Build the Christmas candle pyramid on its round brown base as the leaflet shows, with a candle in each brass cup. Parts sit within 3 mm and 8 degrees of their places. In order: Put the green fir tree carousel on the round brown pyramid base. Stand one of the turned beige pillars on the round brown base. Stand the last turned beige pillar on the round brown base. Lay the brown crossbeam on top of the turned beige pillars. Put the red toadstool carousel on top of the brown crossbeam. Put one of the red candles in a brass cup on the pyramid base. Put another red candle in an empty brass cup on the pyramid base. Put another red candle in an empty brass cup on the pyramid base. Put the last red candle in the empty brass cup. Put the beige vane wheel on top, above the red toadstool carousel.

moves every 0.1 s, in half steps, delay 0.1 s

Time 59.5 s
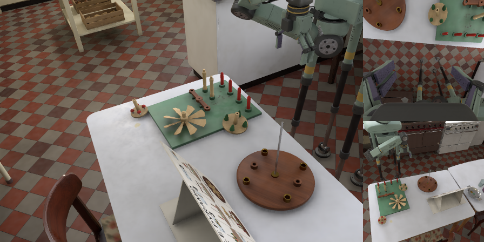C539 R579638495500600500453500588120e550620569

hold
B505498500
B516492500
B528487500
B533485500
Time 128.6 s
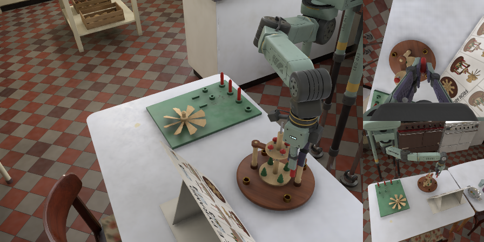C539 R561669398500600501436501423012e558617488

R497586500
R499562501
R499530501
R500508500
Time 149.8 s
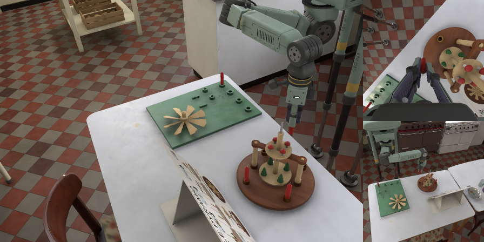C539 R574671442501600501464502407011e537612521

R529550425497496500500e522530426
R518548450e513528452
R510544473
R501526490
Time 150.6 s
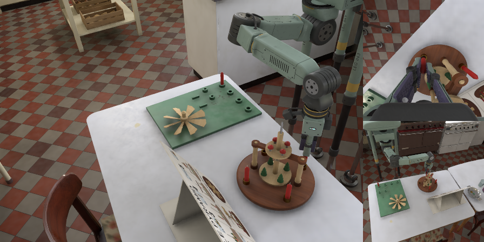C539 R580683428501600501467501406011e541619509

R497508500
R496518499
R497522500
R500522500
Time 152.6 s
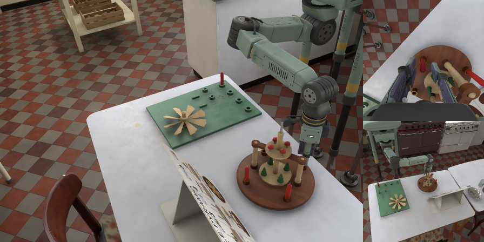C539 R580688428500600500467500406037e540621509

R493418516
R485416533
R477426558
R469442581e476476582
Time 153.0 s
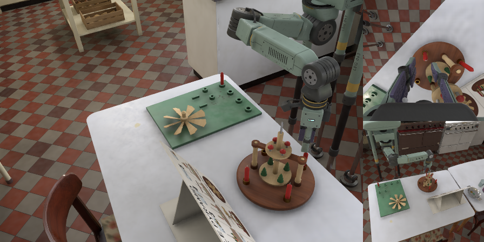C539 R577671435500600500467500406037e539612517

R463460592
R460470595
R460476598
R460480601
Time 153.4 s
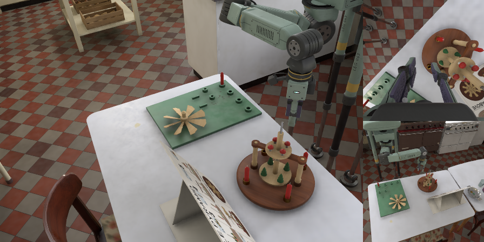C539 R570664452500600499467499406037e534609538

R459486602e489508606
R458490601
R458492601
R460494601
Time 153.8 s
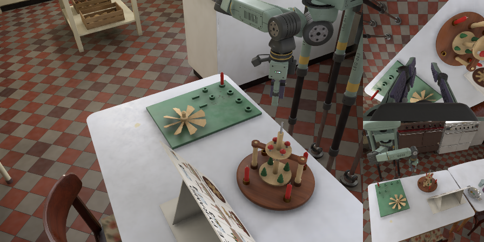C539 R561661473500600499467499406037e533611562

R460496601e514524609
R460498601e520530606
R458502601e527532604
R456502602e543514608
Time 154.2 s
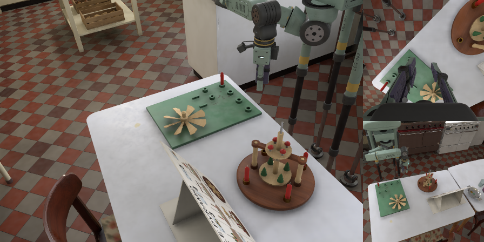C539 R552660495500600499467499406037e537616585

R459506602e558498607
R459508602e562506602
R460510601e571500594
R459512600e572506587
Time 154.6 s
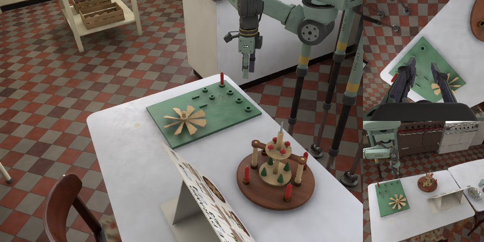C539 R542661519500600499467500406037e550617607

R460516601e578504581
R462520597e576502568
R459524597
R460530595
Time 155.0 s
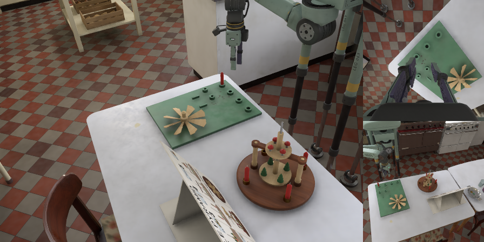C539 R533665540501600500467500406037e566620623

R464542588
R467550580
R477554558
R486550531
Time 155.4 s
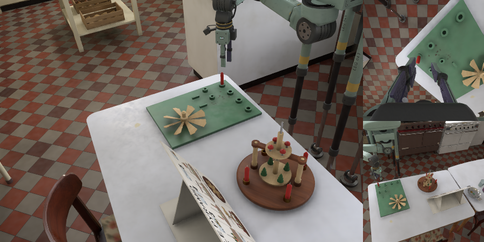C539 R527674556501600500467500406037e575629631

R495530511
R499510501
hold
hold
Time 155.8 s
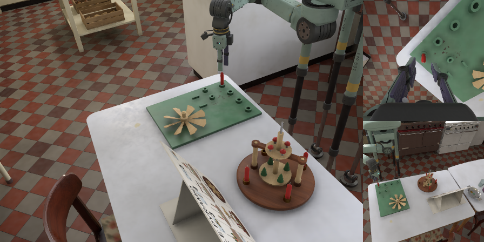C539 R525679558500600500467500406037e576631632

R500524500
R499546501
R499556501
R499550499
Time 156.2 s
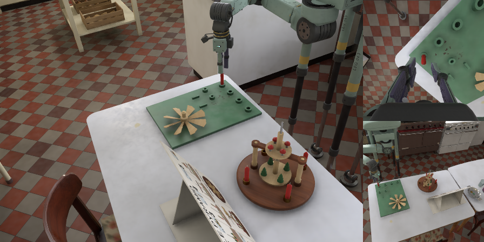C539 R525687558501600500467500406037e576634632

R500538500
R500524500
R500510500
R500504500
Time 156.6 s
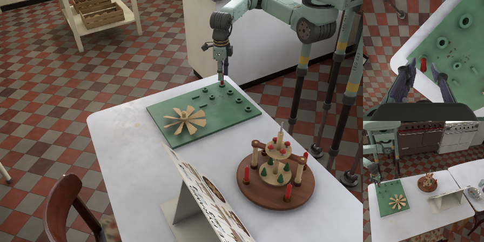C539 R525693558501600500467500406037e576637633

hold
R500500500499500501464
hold
R500498500500500500500
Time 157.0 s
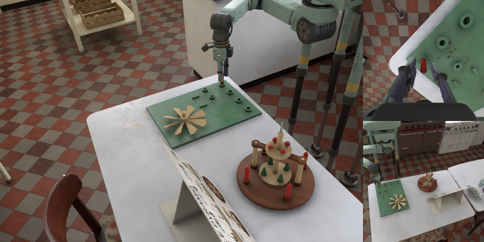C539 R525693558500600500467500406026e576637633

hold
R500500500
hold
hold
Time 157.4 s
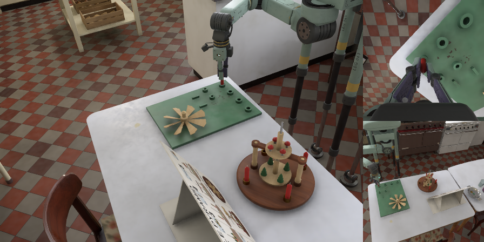C539 R525693558500600500467500406012e576637633

hold
hold
hold
R500468500
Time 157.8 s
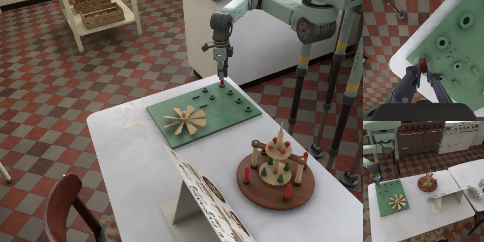C539 R525693558500600500467500406012e576637633

R501436493e493472493
R508422469e477462483
R513422440e457458472
R517436416e441454460
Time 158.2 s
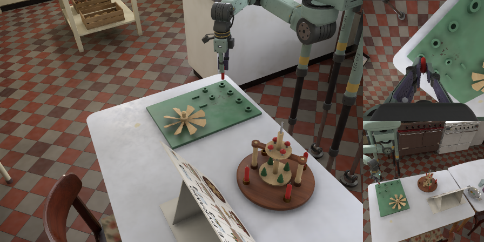C539 R527676550500600500467500406012e572629629

R521454406
R523468405
R520478413
R512488447
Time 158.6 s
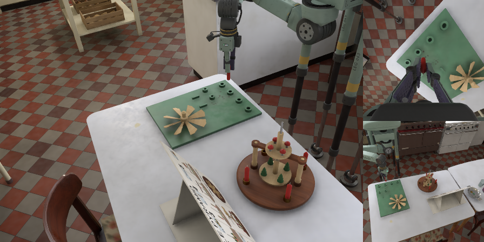C539 R532669531500600501467501406012e558620618

R504496482
hold
hold
R505496472
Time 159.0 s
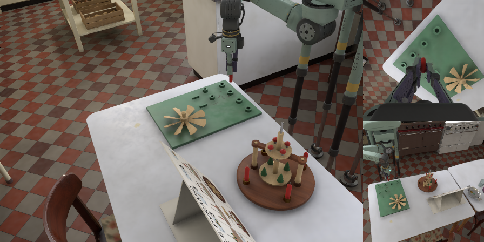C539 R532669530500600500467500406012e557620616

R512490439
R519488415
R521490404
R523492399e445480416
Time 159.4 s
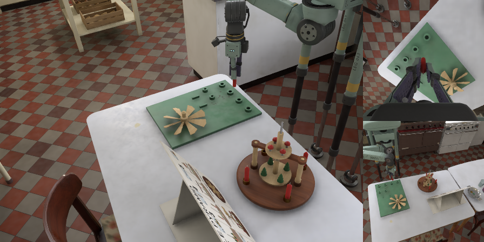C539 R536667514500600500467500406012e548614603

R525494396
R524498395
R523500396497500500500
R523504396e465494401
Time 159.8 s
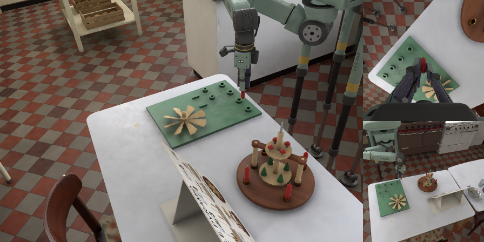C539 R541666492500600500467501406012e538609582

R524506395e459524396
R524510395e465530393
R523516396e477516394
R523522399e489506397
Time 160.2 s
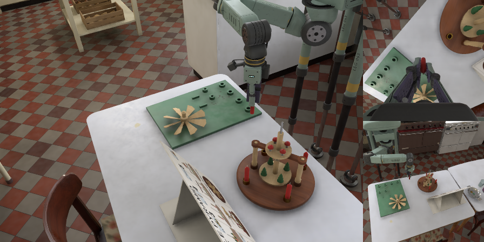C539 R546669470501600500467500406012e531613558

R521528404
R520540408
R519548418
R513552443
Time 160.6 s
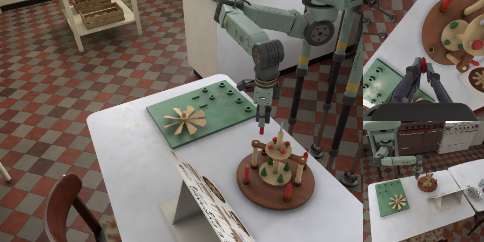C539 R551677450501600500467500406012e531616538

R505546469
R498526490
R499508499
hold
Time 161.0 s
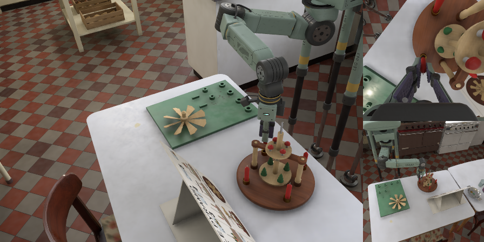C539 R552683446500600499467499406012e531619534

hold
R500510500
R500518500
R501522501
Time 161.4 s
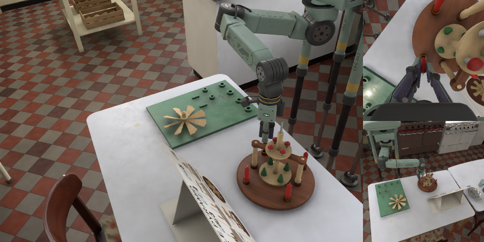C539 R552685446500600499467499406012e531620534

R501522501
R500522500
R499520499
R500512500
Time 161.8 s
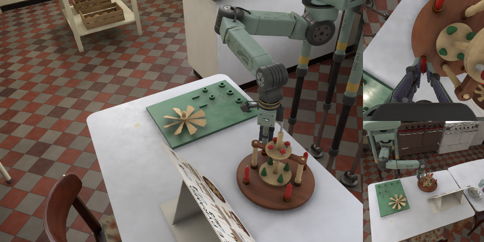C539 R552690446500600499467500406012e531622534

hold
hold
hold
R500502500500500500524
hold
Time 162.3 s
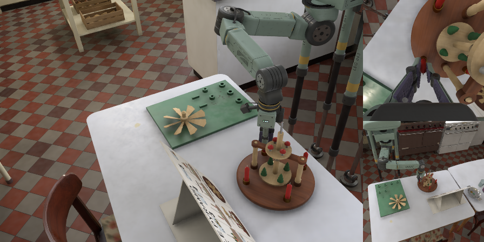C539 R552690446500600499467499406012e530622534

hold
hold
hold
hold
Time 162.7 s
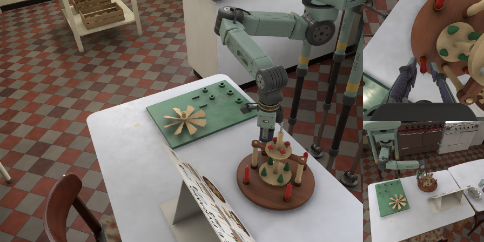C539 R552690446500600499467499406036e530622534

hold
hold
R500470500
R497440503
R485420513
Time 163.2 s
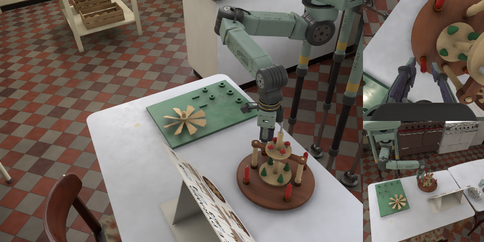C539 R552686446500600499467499406036e531619535

R469414523e503470531
R448430539
R429450553
R416466561
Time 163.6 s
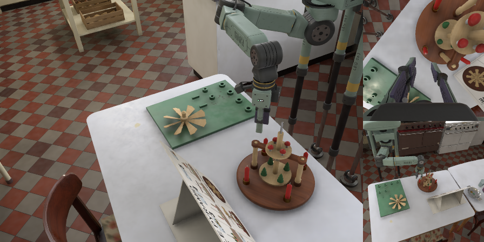C539 R541669454500600499467499406036e531614545

R415476562
R413484563
R413490566
R413496566
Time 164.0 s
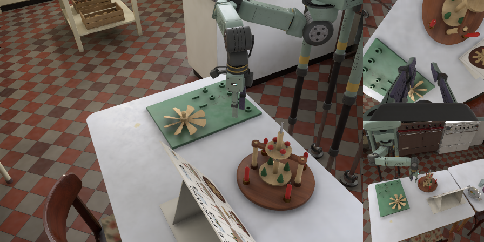C539 R525665466500600499467499406036e531614558

R413500563
R412504565
R412510565e501520537
R413518566
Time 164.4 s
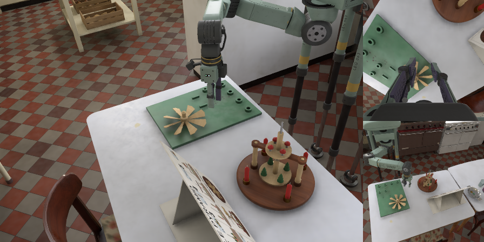C539 R504665481501600499467499406036e531617567

R416526563501500501500
R422536558
R429546551
R450552537
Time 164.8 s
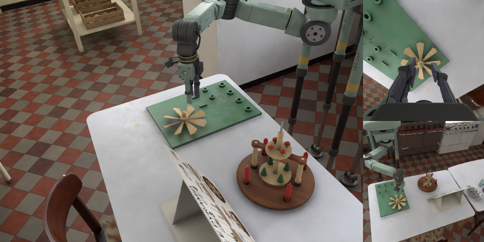C539 R489672492501600499467500406036e531622572

R472548520
R490528507
hold
R501500499
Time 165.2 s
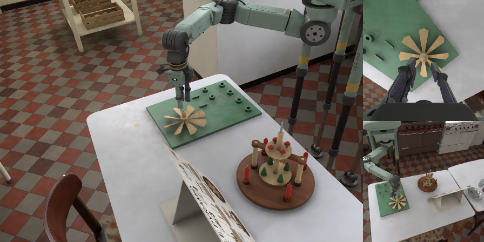C539 R483680497500600500467500406036e530625573

hold
hold
R500500500
R500512500
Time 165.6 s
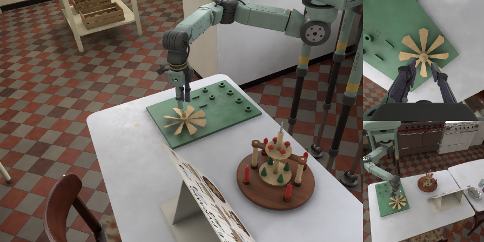C539 R483680496500600500467500406036e530625573

R499534499
R499552499
R499556499
R500546500
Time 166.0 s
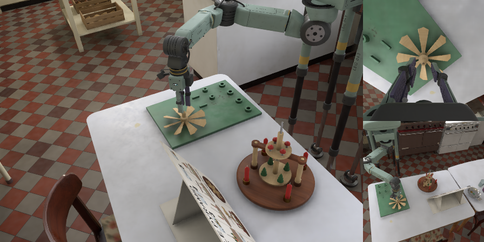C539 R483689496500600500467500406036e530630573

R500530500
R499516501
R500506500
hold
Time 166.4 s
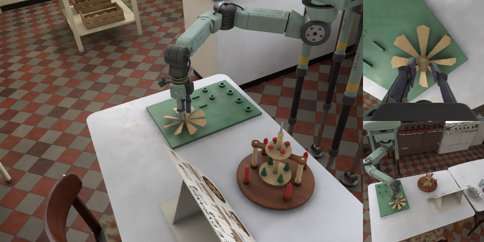C539 R483693496500600500467500406036e530632574

R500500500500500500472
hold
hold
hold
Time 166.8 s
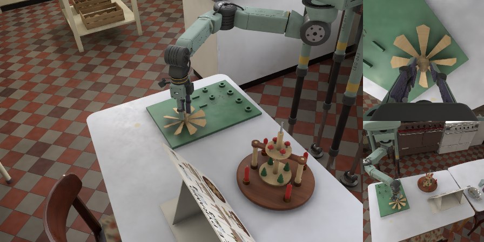C539 R483693496500600500467500406022e530632574

hold
hold
hold
hold
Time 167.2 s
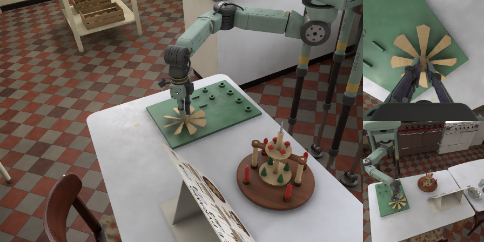C539 R483693496500600500467500406016e530632574

hold
hold
R503470497
R507438493500502500500
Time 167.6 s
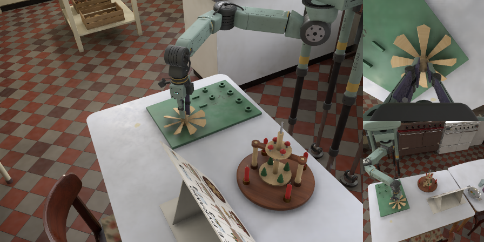C539 R483689496500600499467499406016e530631574

R521418478500504500500
R536416463500506500500
R547418451501506499500
R552426447501504499500
